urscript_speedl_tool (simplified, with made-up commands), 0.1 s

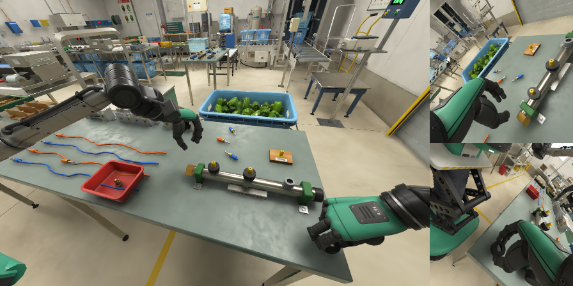R 238 389 98, 1 100 -1, -100 1 8, 29, tips 15 25 124, 24 69 125, 7 69 125, -10 43 56, -22 42 51. L -90 277 329, 0 100 -1, -63 -1 -78, 26, tips 14 -26 124, 24 -68 125, 6 -68 125, -10 -40 66, -22 -39 60. Base. Head 15 29. Camera 426, -4 65 76, 100 5 0

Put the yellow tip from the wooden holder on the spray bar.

right: speedl(in_tool([0.000, 0.000, 0.000, 0.00, 0.00, 0.00]), a=5)
right: rq_move(219)
right: set_thumb([0.000, 0.000, 0.000])
right: set_index([0.000, 0.000, 0.000])
right: set_middle([0.000, 0.000, 0.000])
right: set_ring([0.000, 0.000, 0.000])
right: set_little([0.000, 0.000, 0.000])
left: speedl(in_tool([0.175, -0.227, -0.001, 0.03, 0.02, 0.48]), a=5)
left: rq_move(185)
left: set_thumb([0.000, 0.000, 0.000])
left: set_index([0.000, 0.000, 0.000])
left: set_middle([0.000, 0.000, 0.000])
left: set_ring([0.000, 0.000, 0.000])
left: set_little([0.000, 0.000, 0.000])
set_base([0.000, 0.000, 0.00])
set_head([0.00, 0.00])
